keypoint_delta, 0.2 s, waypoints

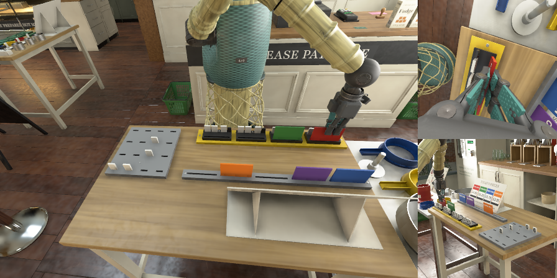R 447 528 573, -1 100 0, -11 0 -99, 4. Base. Camera 1408, -4 69 72, 100 6 0

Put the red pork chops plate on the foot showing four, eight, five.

R500502501502500514499500485 B500500500
